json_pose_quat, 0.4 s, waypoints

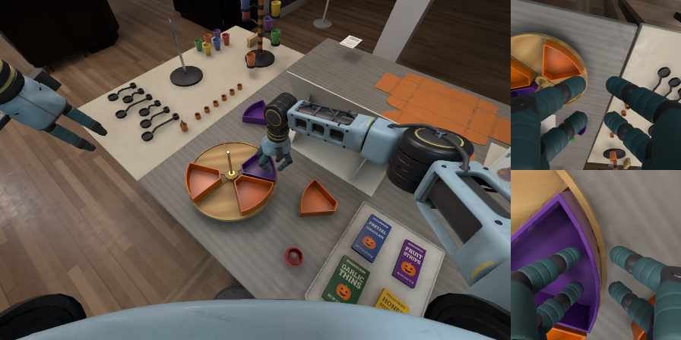R 524 -58 74, -3 2 -100, 13 -99 -3, 23, tips 18 -20 131, 19 20 131, -19 20 130, -19 -20 131. L 412 330 339, 22 -13 -96, 50 87 -1, 16, tips 19 16 131, 19 -16 131, -19 -16 131, -19 16 131. Base. Head 0 57. Camera 124 2 657, 54 0 -84, 0 -100 0
{"right": {"position": [0.524, -0.058, 0.074], "rotation": [0.013, -0.998, -0.065, 0.015], "gripper": 0.023, "thumb": [0.018, -0.020, 0.131], "index": [0.019, 0.020, 0.131], "middle": [-0.019, 0.020, 0.130], "ring": [-0.019, -0.020, 0.131]}, "left": {"position": [0.412, 0.330, 0.339], "rotation": [0.127, 0.255, 0.958, -0.037], "gripper": 0.016, "thumb": [0.019, 0.016, 0.131], "index": [0.019, -0.016, 0.131], "middle": [-0.019, -0.016, 0.131], "ring": [-0.019, 0.016, 0.131]}, "base": [0.000, 0.000, 0.000], "head": [-0.001, 0.994]}

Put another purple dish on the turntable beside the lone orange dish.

{"right": {"position": [0.507, -0.091, 0.125], "rotation": [0.011, -0.989, -0.145, 0.015], "gripper": 0.024, "thumb": [0.019, -0.019, 0.131], "middle": [-0.019, 0.021, 0.130]}, "left": {"gripper": 0.017, "index": [0.019, -0.017, 0.131]}, "head": [-0.003, 0.994]}
